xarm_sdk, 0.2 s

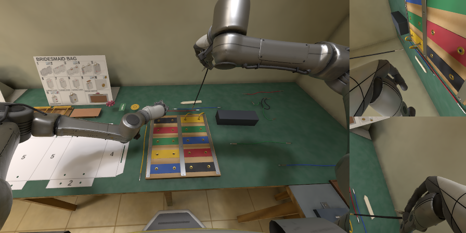R 635 -152 359, 25 -35 -90, 89 46 7, 0, tips 19 45 123, 20 60 124, 7 48 68, -11 46 61. L 654 72 123, 92 12 -38, -13 99 0, 22, tips 15 -24 123, 17 -78 124, 7 -47 80, -11 -44 71. Base. Head -2 49. Camera 134 -3 629, 66 -3 -75, -4 -100 0
right.set_servo_cartesian([635.3, -152.3, 359.1, 175.8, 24.9, 115.4])
right.set_gripper_position(0)
right.move_thumb(18.7, 44.9, 122.6)
right.move_index(19.9, 60.3, 123.8)
right.move_middle(7.3, 48.3, 68.1)
right.move_ring(-10.7, 46.5, 60.7)
left.set_servo_cartesian([654.0, 71.7, 122.8, -179.9, 67.9, -172.7])
left.set_gripper_position(184)
left.move_thumb(15.3, -24.0, 122.8)
left.move_index(17.2, -77.9, 123.8)
left.move_middle(7.2, -47.3, 79.5)
left.move_ring(-10.6, -43.6, 71.0)
base.move(0.0, 0.0, 0.0)
head.move(-2.3, 48.6)

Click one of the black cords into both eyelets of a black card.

right.set_servo_cartesian([649.2, -95.9, 359.4, 176.2, 27.5, 119.8])
right.set_gripper_position(3)
right.move_thumb(19.6, 54.6, 118.5)
right.move_index(21.3, 50.4, 118.8)
right.move_middle(7.3, 48.3, 68.8)
right.move_ring(-10.7, 46.5, 61.1)
left.set_servo_cartesian([653.8, 71.5, 122.9, -179.9, 67.9, -172.7])
left.set_gripper_position(186)
left.move_thumb(16.1, -24.7, 122.9)
left.move_index(17.2, -78.4, 123.8)
left.move_middle(7.2, -47.4, 78.8)
left.move_ring(-10.6, -43.7, 70.8)
